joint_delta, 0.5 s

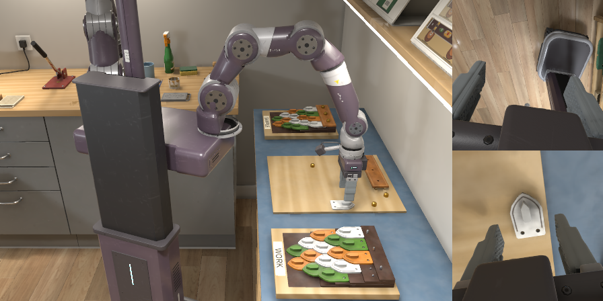R joints 75 27 46 82 0 25 -7, 159 -555 65, 0 1 -100, -93 -37 0, 62. L joints 32 24 -7 119 0 45 -32, 364 377 263, 0 0 -100, 0 -100 0, 94. Torso joints 849. Base. Camera -1066 -697 849, 81 35 -47, 39 -92 -3

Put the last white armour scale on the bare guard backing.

R496555510468499467509467 L500500500500500500499500 B500500500
